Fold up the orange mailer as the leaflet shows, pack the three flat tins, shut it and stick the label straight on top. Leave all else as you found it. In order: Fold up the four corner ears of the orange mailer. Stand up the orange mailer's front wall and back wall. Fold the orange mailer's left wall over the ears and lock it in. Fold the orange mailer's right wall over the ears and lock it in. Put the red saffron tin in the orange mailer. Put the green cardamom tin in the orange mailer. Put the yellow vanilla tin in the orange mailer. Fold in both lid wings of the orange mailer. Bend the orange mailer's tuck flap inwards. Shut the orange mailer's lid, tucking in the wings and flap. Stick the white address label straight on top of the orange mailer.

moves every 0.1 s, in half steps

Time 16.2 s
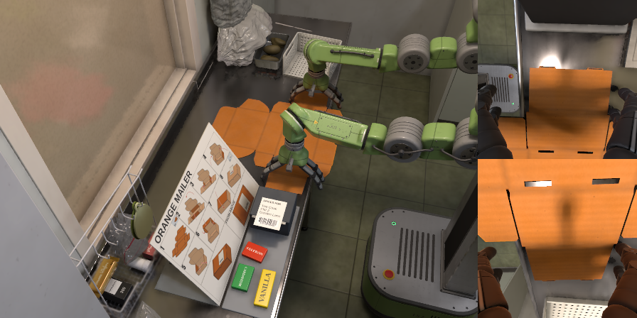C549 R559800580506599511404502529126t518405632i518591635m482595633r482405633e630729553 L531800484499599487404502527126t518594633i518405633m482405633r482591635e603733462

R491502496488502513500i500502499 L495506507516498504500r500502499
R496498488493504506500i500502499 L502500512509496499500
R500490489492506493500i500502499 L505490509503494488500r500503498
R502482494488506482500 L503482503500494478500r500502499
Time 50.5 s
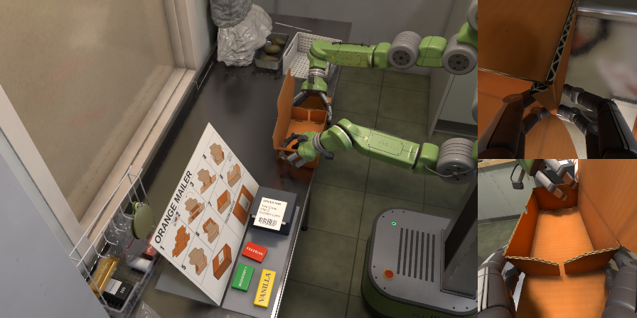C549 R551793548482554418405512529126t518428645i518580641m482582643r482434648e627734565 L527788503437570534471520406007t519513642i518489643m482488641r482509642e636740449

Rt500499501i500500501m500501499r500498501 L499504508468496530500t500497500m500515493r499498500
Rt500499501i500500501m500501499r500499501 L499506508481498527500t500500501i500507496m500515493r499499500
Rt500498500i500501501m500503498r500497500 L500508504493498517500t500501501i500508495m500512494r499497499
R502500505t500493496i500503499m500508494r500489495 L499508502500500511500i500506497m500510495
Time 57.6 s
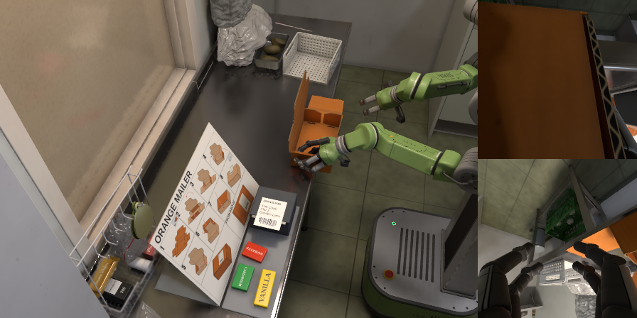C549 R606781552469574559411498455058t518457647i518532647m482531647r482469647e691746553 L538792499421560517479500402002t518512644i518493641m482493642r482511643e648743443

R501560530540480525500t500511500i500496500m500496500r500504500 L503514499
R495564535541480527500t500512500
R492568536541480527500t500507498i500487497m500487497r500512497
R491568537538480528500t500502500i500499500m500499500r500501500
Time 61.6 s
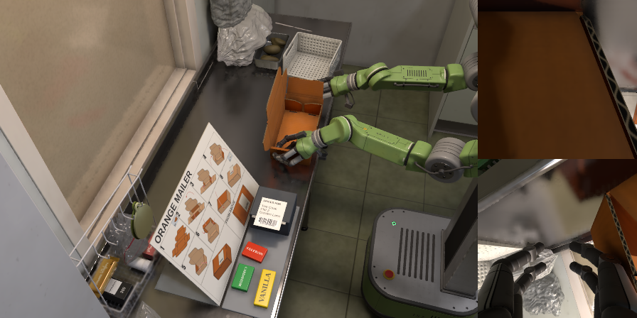C549 R555781572421550535447473420038t518473647i518526647m482528646r482473647e679739540 L521794507423562516480500402003t518511643i518492640m482495641r482514644e632745454

R498502499i500502500
R494498498499498497500
R484470485497494492500e488500502
R473440472495490485500e474508505 Le497502501
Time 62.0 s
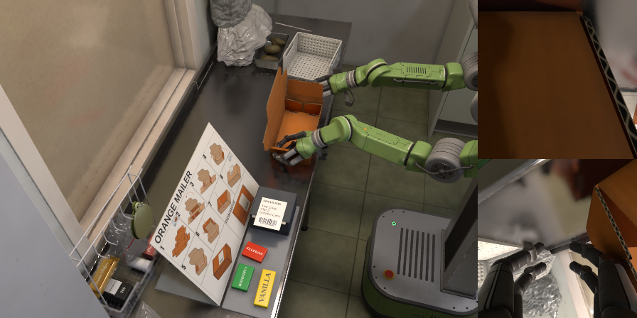C549 R554778571421552533448473419038t518473647i518527647m482528647r482473647e679738540 L521794507423562516480500402003t518511643i518492640m482495641r482514644e632745454

R467428465492486482500i500502500e458506507
R466432462490486483500e448506507 Le499502502
R466462462485484490500e455512505 Le499502502
R466496462477484497500
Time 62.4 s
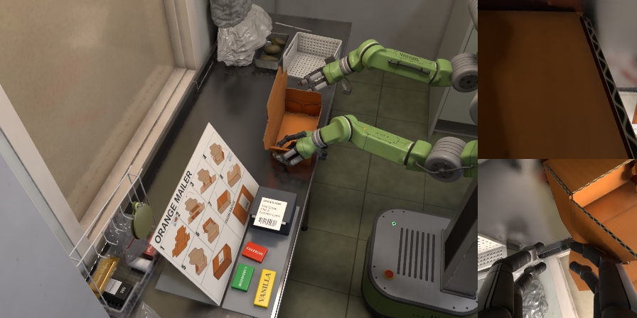C549 R547766562424562518456470416039t518473647i518528647m482528647r482473647e670740541 L521794507423561516480499402003t518511643i518492640m482494641r482513644e632744454

R468530467475484503500i500501499
R472550473477484504500
R474558479488484502500
R475558481503484497500i500507502
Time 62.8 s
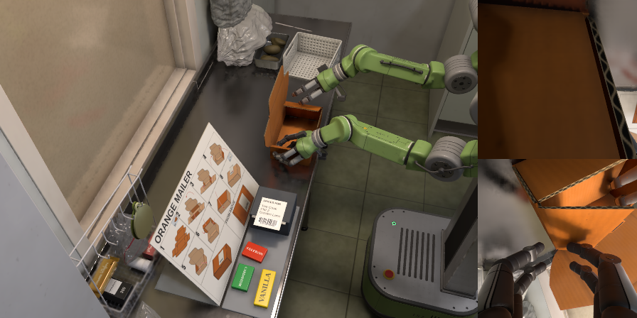C549 R541775557422562501466459415034t518473647i518523644m482528647r482473647e666743542 L521794507422561515480499402002t518511643i518493640m482492641r482511643e632744454

R476552484518486492500i500509503
R480544485529488488500i500508503
R484536487533492488500
R489530489535496488500
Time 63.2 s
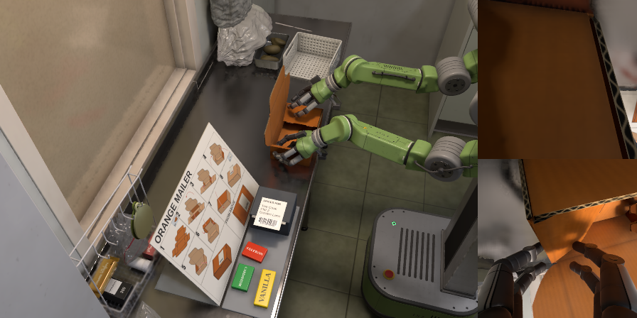C549 R538783554427567508470479407043t518473647i518532647m482528647r482473647e660744542 L521794507422561515480498402002t518512644i518493640m482492642r482510643e632744454

R492526493535496488500
R492524493535496488500i500498500
R493516495523498492500i500497500
Ri500496500
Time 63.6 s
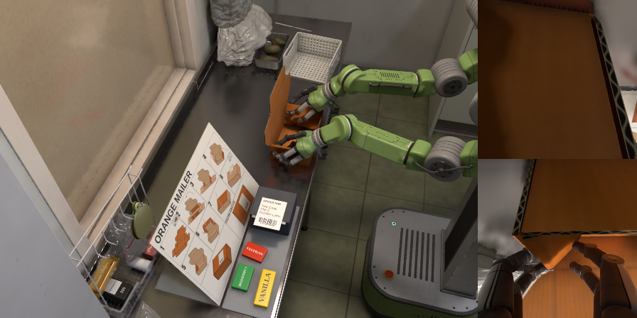C549 R537787553431569520472500404043t518473647i518531647m482528647r482473647e657745541 L521794507422561515480498402002t518511644i518493640m482491642r482510643e632744454

R498504499
Ri500496500
hold
Ri500496499
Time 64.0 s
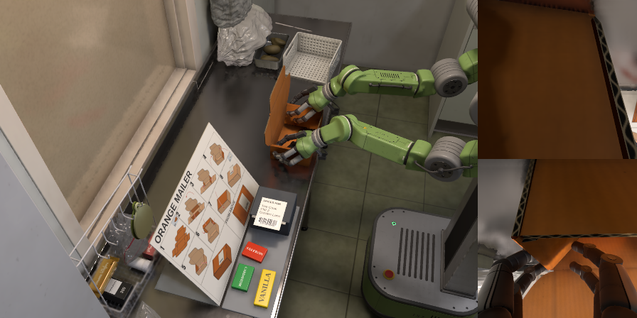C549 R537787553431569520472500404041t518473647i518530647m482528647r482473647e657745541 L521794507422561515480498402002t518511644i518493640m482491642r482510643e632744454

Ri500496499
Ri500495499
L500526494
Rt500501500i500496499m500499500r500501500
R497502501t500505500i500498500m500494500r500505500
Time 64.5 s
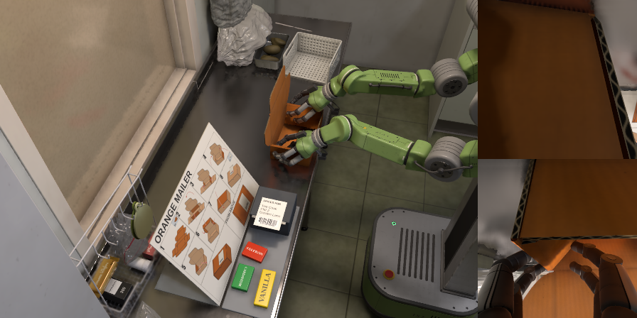C549 R537787553431569520472500404040t518473647i518529647m482528647r482473647e657745541 L521794507422561515480498402002t518511643i518493640m482491642r482510643e632744454

R498504504497502501500i500499500
Rt500505500m500494500r500505500
R498504504497502501500t500499500m500494500r500499500
R498506504496502500500m500494500
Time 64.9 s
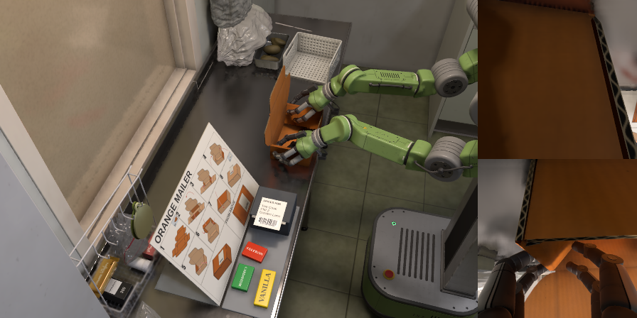C549 R537787554430569520471497404038t518477647i518531647m482521647r482477647e658745541 L521794507422561515480498402002t518512644i518493640m482491642r482510643e632744454

R498506504496502500500i500498500m500494500
R498506504496502500500m500494500
R498506506495502502500m500494500
R500506506495502502500m500494500
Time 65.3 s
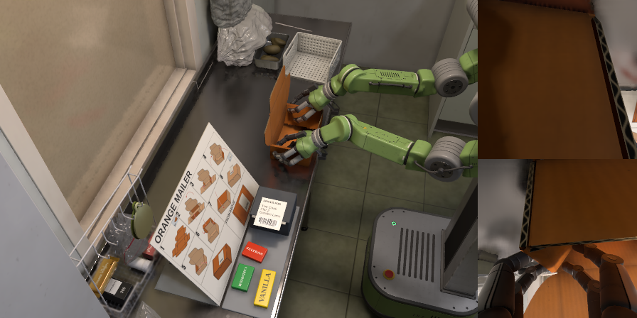C549 R538788555430569518469493405040t518475647i518531647m482514647r482475647e658745542 L521794507422561515480498402002t518512644i518493640m482491642r482510643e632744454

R499504508492502503500m500494500
R499504508490500503500t500507498i500489497m500490496r500510497
R500504511488500504500t500518494i500473491m500475487r500525491
R502504512488500504500t500526488i500460482m500462475r500537482
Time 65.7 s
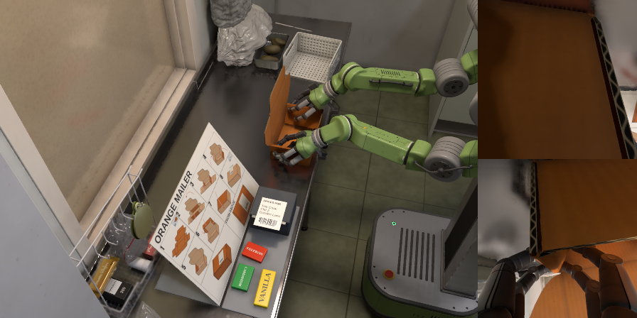C549 R538788556428568513469485406027t518482645i518524646m482512647r482484644e659746542 L521794507422561515480498402002t518511643i518493640m482491642r482510643e631744454

R501504513488502504500t500522489i500465483m500462474r500530483
R500500511490502503500t500519491i500477489m500461473r500524487
R501498509493502501500m500462475
R500498511495502502500r500522488
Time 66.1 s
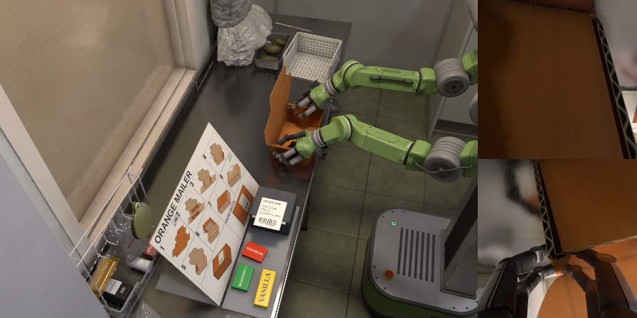C549 R538789557427568508470479407014t518486643i518516643m482512647r482491642e660746542 L521794508422561515480498402002t518511643i518493640m482491642r482510643e631744454

R500498511494502504500
R500496511492502503500i500476489r500521489
R500494511493502501500
R500494511493504501500
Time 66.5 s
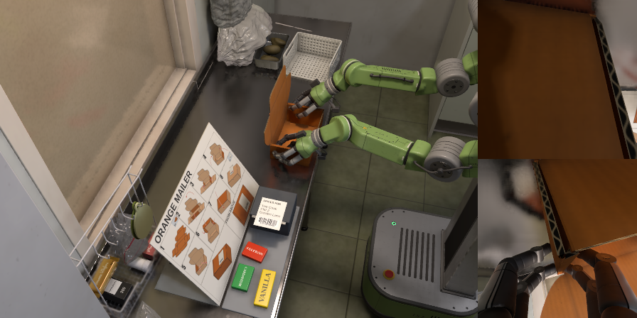C549 R538789557426567505471475408014t518486643i518517644m482514647r482492642e661746543 L521794508422561515479498402002t518511643i518493640m482491642r482509643e631744454

R502494512492504503500
R502494512t501517492m500459473r500519490
R499494513492504503500
hold
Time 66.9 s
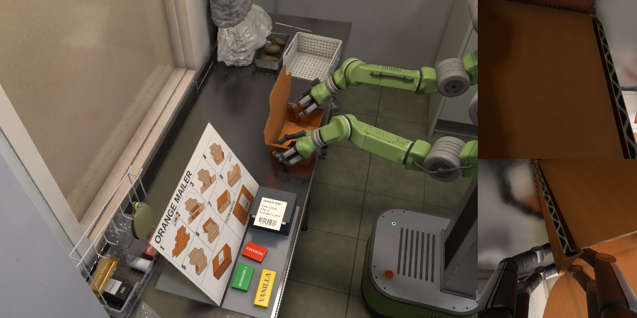C549 R539789557425567502471471409014t518486643i518517644m482515647r482493642e661746543 L521794508422561516479499402002t518511643i518493640m482491642r482509643e631744455

R500494511
hold
Rm500458472r500517490
hold
R500494511495504502500t500519490i500471485m500453466r500521488
R501492513488504504500t500520490i500470484m500453465r500522487
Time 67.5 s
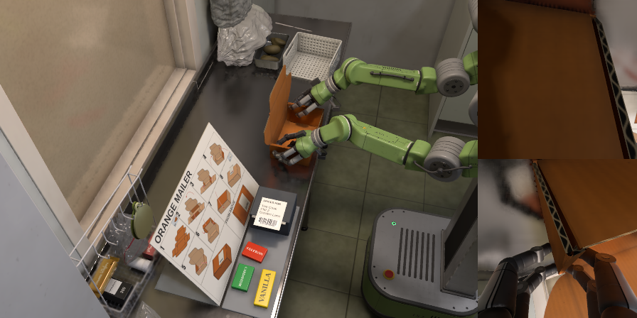C549 R539789558425566502471470409014t518486643i518517644m482515647r482493642e661746543 L521794508422561516479499402002t518511643i518493640m482490642r482509643e631744455

R501492518484504507500m500454466
R503490519483504506500t501521489i500468481m500454468r500525483
R501488518487504505500
R500484515
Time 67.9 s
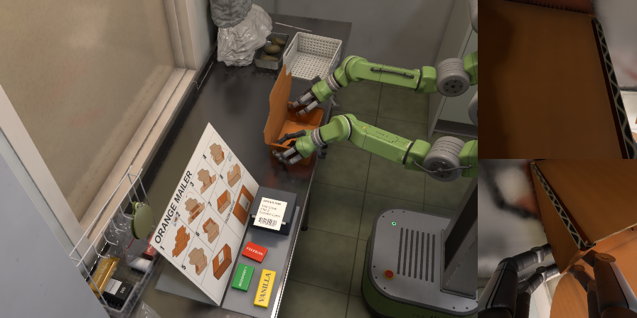C549 R539788559424564496473462412014t518487643i518517645m482517648r482495641e662747543 L521794509423561516479499402002t518510643i518492641m482490642r482509643e631744455

R501484513
R501484513495506502500
R501486513
R501488513m500451466r500520486
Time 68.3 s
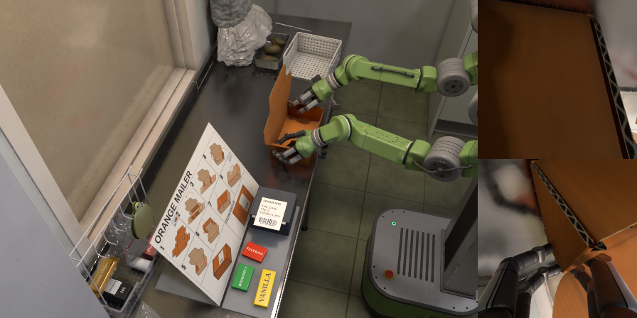C549 R539787559423564496473461412005t518488643i518509642m482518648r482498639e662746543 L521794509423561516479500402002t518510643i518491641m482490642r482509643e631744455

Ri500476484r500519487
hold
hold
R499492508505504498500t500514493i500482489m500456473r500513492
R499496502517504494500t500511495i500486492m500461478r500509495
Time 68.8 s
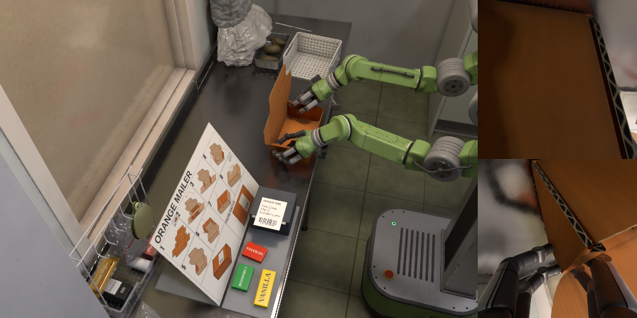C549 R539787559423564497473464411005t518488643i518510642m482517648r482498639e662746543 L521794509423561516479500402002t518510643i518491641m482490642r482509643e631744455

R497498497525506491500t500508496i500490494m500465481r500506497
R497502492531504489500t501506497i500492495m500469484r500505498
R494504493536504495500t501505498i500494497m500473487r500505498
R490506494543504505500t500504498i500496497m500477489
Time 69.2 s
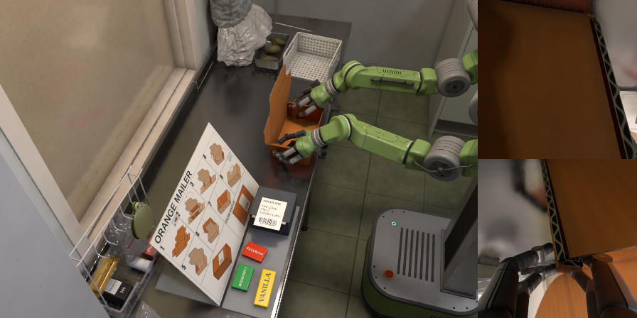C549 R538788558427567514470486406006t519488643i518510642m482513647r482493641e661746542 L521794509423561516479499402002t518510643i518492641m482490642r482509643e631744455

R489510495537504511500i500497498m500480491
R493516497519502512500t500502499m500483492r500510495
R494522500507502514500t500501500i500497500m500484493
R496526500505500515500m500485493
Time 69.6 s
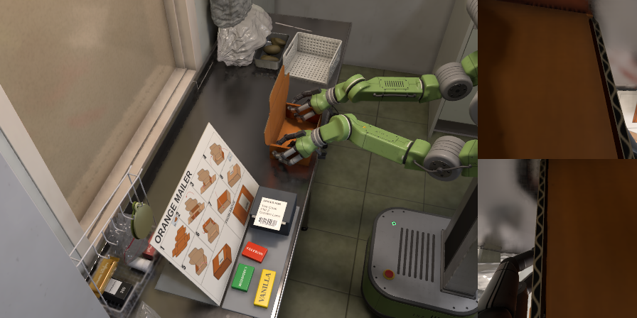C549 R537789558421555526468499405006t519489642i518511641m482511646r482491641e662749541 L521794508422561514481498402002t518511643i518492641m482490642r482509643e631744455

R496530498i500497500
R496534498m500486494r500510496
R497540501500500494500i500498500m500481491r500505500
R497546501499500491500
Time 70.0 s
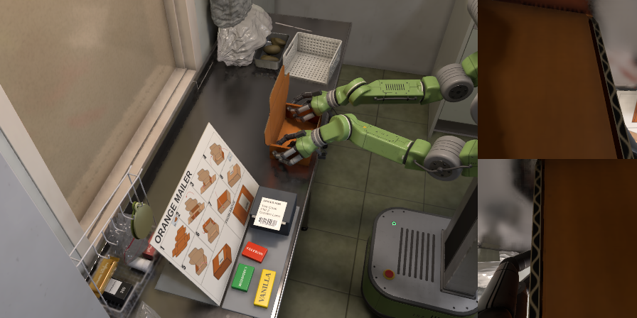C549 R536790558419553526469499405006t518488643i518511641m482510645r482490641e663751541 L521794508422561514481498402002t518511643i518492641m482490642r482509643e631744455

R499546502
Rr500506498
Rt500502499
hold
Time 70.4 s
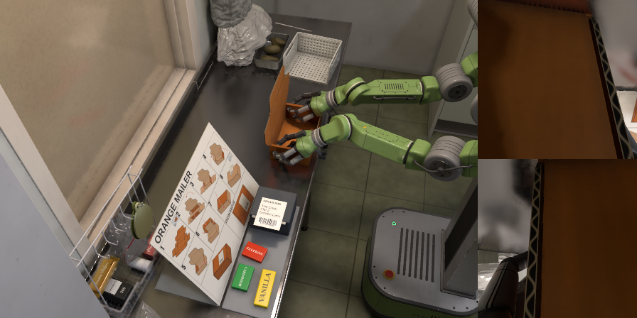C549 R536791557420554525469499405007t518488643i518510642m482509645r482489642e662750541 L521794507422561514481498402002t518511643i518492641m482490642r482509643e631744455

hold
R503530503500502494500t500501500i500499500m500491497r500504500 L500520494501508498500t500487494i500515493m500519491r500481490
R504522502499500493500t500501500i500500501m500499500r500501500 L502512494503512499500t500499500i500502500m500502500r500498500
R506512500499500493500t500499500i500501500m500501500r500499500 L502506494504512502500t500501500i500499500m500499500r500501500
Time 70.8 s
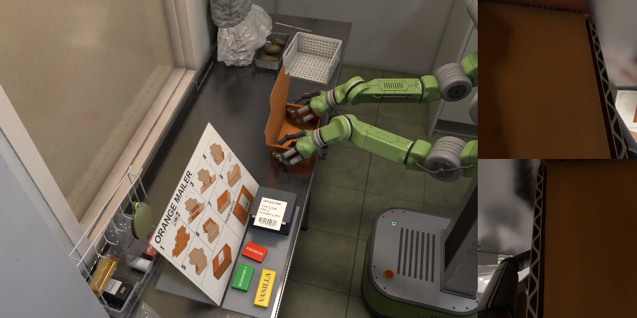C549 R536792557422557524470499405008t518487643i518511642m482510645r482488643e662750541 L521794508423561516479498402005t518513645i518492641m482490642r482511644e632744454

R509494499500500494500t500498500i500502500m500501500r500499500 L502498496505514504500t500501499i500499500m500498500
R519454497500500496500t500497500i500502500m500501500r500498500 L503492497505516504500t500501499i500498500m500498500r500500499
R527416492500498496500t500497500i500502499m500501499r500497500 L508480497505516504500t500501499i500498500m500498500r500500499
R532406491503486488500t500490502i500510502m500512500r500489502 L519446495504510502500t500509501i500488502m500490502r500510500
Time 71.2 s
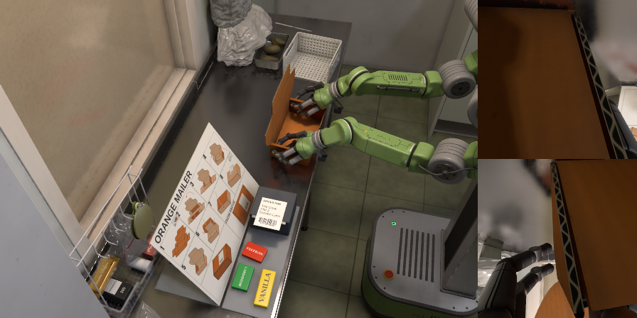C549 R540784556424560524470500405013t518485643i518514642m482514646r482486642e665747541 L521792508423560522472499404010t518514644i518488642m482488642r482513644e634743452

R533416494507474483500t500487503i500515503m500519500r500486503 L530414491500504496500t501516502i500478503m500482503r500521501
R529430499511462479500m500519500r500487503 L532404489495502481500t501521502i500472503m500477503r500525502e506472496
R525444508512456477500t500493501i500508502m500509500r500491502e485474505 L529412486490502466500t501521502i500475503m500476503r500523502e480478511
R520450519512454475500i500504502m500502501e471486508 L514432477486502455500t500516501m500482501r500516501e449476525
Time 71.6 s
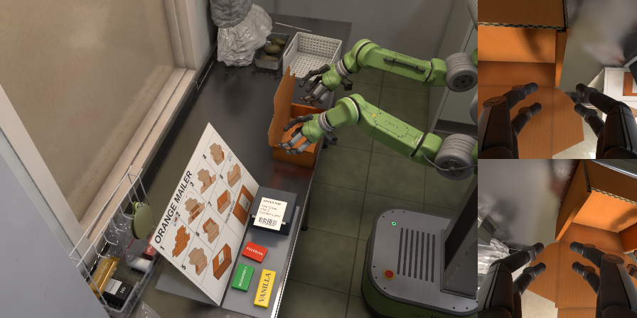C549 R546769556429570510495510401040t518472646i518528645m482532646r482472646e665740542 L528774505431569522470500405058t519536646i518462646m482466646r482537646e636738451

R520454525512452475500t500498501i500503501e456496512 L498452462484500448500e424472534
R518456531512452475500e445494519 L482464448483500446500t500504500m500495500e404466534
R520456536512452475500m500499500e438486525 L473474435485498446500t500502500m500497500e391460529
R522456537514454476500e436474530 L470480421488488450500e394456517
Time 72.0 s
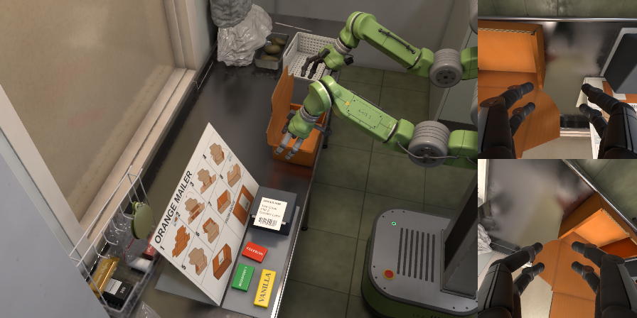C549 R551761562442582495531516406044t518470647i518530646m482531647r482470646e655739546 L526767495461591513470501404074t518545647i518455646m482455647r482545646e618732457

R522456537514454476500e435468532 L470484408490476455500e406450503
R520458536513454473500e431464537 L478490407495464465500e449470499
R517458537513452473500 L485498410500454478500
R511462537514452476500 L491506416501448487500
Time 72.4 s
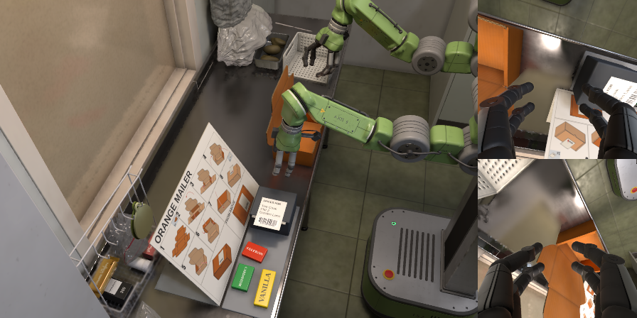C549 R555753570462591487563515424045t518470647i518531646m482531647r482470646e643731553 L521765476484599503495503400075t518546647i518455646m482454646r482546646e603724456

R502466533514454476500 L495504422502446494500
R489474528514454476500 L497506428503446499500
R477480525514454476500 L496508429502446501500
R465488522514456476500 L495508429502446501500
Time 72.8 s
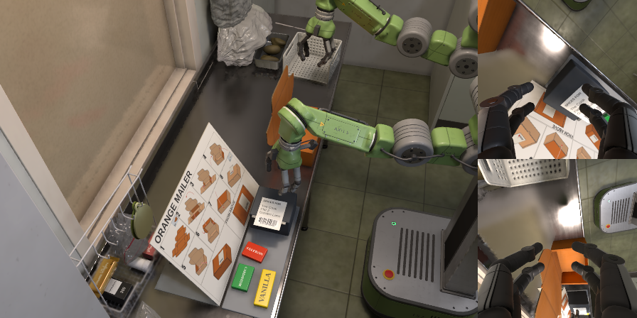C549 R553747576484598487587508451045t518470647i518531646m482531647r482470646e629717558 L519767459486599500535505406075t518546647i518455646m482454646r482546646e603723451

R458494518511460479500 L495506429503446499500e491502479
R473496508508474486500 L497506428503446499500
Re485476500 L497506428503446499500e494502489
L499506428503446499500
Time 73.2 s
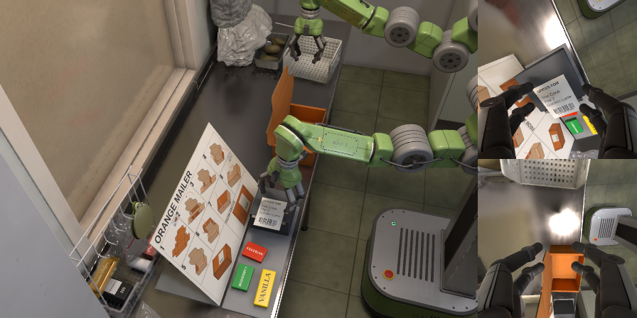C549 R547747579498599490595499470045t518470647i518531646m482531647r482470646e618708560 L518769444488599497569506428075t518546647i518455646m482454646r482546646e601723446

L499504428502446501500
R503500499 L499508428502446501500
L495504433502450501500
L496504457502470501500
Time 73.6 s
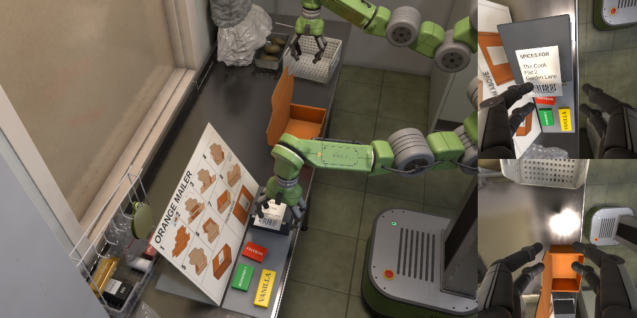C549 R548746579497599490595500470045t518470647i518531646m482531647r482470646e619708560 L517770428490599495592507463075t518546647i518455646m482454646r482546646e599721441

L500500485500490500500
hold
hold
hold
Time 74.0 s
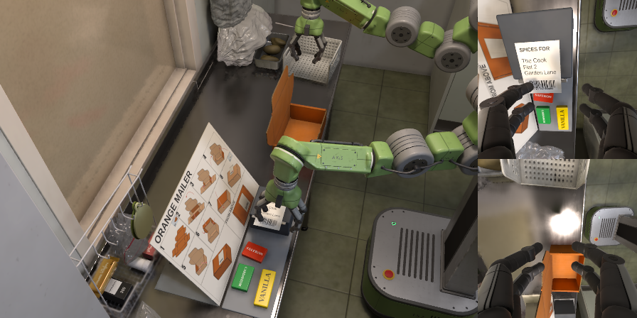C549 R548746579497599490595500469045t518470647i518531646m482531647r482470646e619708560 L517770427490599494593507464075t518546647i518455646m482454646r482546646e598721440

hold
R502498501 L501500503
L500498504
hold
R504498502 L504498502
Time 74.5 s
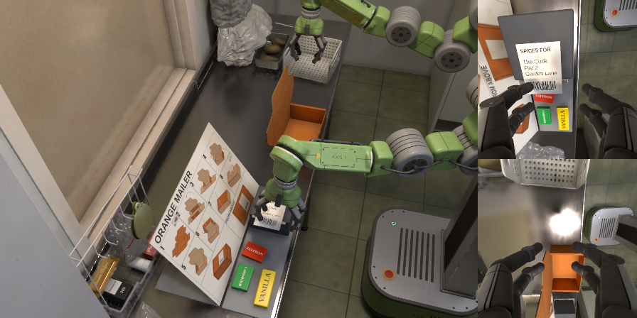C549 R548746579497599490595500469045t518470647i518531646m482531647r482470646e619708560 L516770427490599494593507464075t518546647i518455646m482454646r482546646e598721441

hold
hold
B502504500
B509514500
